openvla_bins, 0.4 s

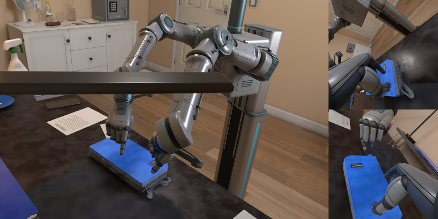R -131 112 886, -6 90 44, -7 44 -90, 50, tips 15 0 122, 16 94 121, 7 36 87, -9 31 78, -19 32 71. L -21 162 785, -44 75 49, -27 40 -87, 11, tips 15 -26 122, 15 -69 123, 6 -36 87, -9 -31 78, -19 -32 71. Camera 1328, 6 -89 -44

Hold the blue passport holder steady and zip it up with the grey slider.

125 134 131 128 136 132 140 128 128 128 128 128 128 128 128 128 128 128 128 128 128 128 124 137 124 128 130 129 30 128 128 128 128 128 128 128 128 128 128 128 128 128 128 128
